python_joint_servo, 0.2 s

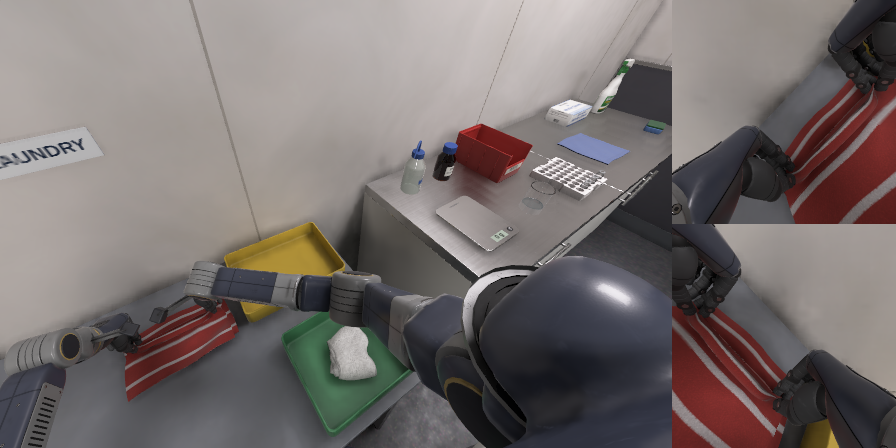R joints -3 50 -60 52 21 -57 41, 596 49 28, -7 -2 -100, 97 22 -7, 0, tips 14 36 125, 22 51 126, 4 52 127, -12 47 122, -28 49 110. L joints 41 39 -59 68 33 -57 0, 595 235 27, -7 1 -100, -98 20 7, 0, tips 15 -36 125, 22 -51 126, 4 -50 126, -13 -47 122, -28 -49 109. Torso joints 642. Base. Head -32 44. Camera 104 -42 706, 60 -38 -70, -53 -85 0
right.servo_j([-0.059, 0.866, -1.045, 0.901, 0.358, -1.002, 0.708])
right.gripper.move(0.000)
right.move_thumb(0.014, 0.036, 0.125)
right.move_index(0.022, 0.051, 0.126)
right.move_middle(0.004, 0.052, 0.127)
right.move_ring(-0.012, 0.047, 0.122)
right.move_little(-0.028, 0.049, 0.110)
left.servo_j([0.715, 0.683, -1.032, 1.187, 0.574, -0.998, 0.008])
left.gripper.move(0.000)
left.move_thumb(0.015, -0.036, 0.125)
left.move_index(0.022, -0.051, 0.126)
left.move_middle(0.004, -0.050, 0.126)
left.move_ring(-0.013, -0.047, 0.122)
left.move_little(-0.028, -0.049, 0.109)
torso.move(0.642)
base.move(0.000, 0.000, 0.000)
head.move(-0.563, 0.774)

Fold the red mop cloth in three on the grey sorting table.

right.servo_j([-0.065, 0.869, -1.043, 0.877, 0.360, -0.984, 0.703])
right.move_thumb(0.016, 0.056, 0.118)
right.move_index(0.020, 0.040, 0.122)
right.move_middle(0.005, 0.045, 0.123)
right.move_little(-0.028, 0.050, 0.110)
left.servo_j([0.723, 0.696, -1.064, 1.173, 0.585, -0.976, 0.020])
left.move_thumb(0.017, -0.055, 0.118)
left.move_index(0.020, -0.040, 0.122)
left.move_middle(0.004, -0.044, 0.123)
left.move_little(-0.027, -0.049, 0.109)
